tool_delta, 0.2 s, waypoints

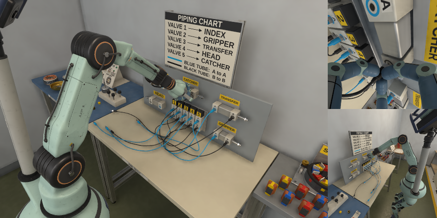R 136 544 944, 66 65 36, 74 -64 -21, 8, tips 0 -13 132, 7 3 129, -13 6 132. Base. Camera 799, 0 55 84, 100 0 0

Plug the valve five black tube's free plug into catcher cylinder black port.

R500500502500500500497t500501499i500500501m501499499 B500500500
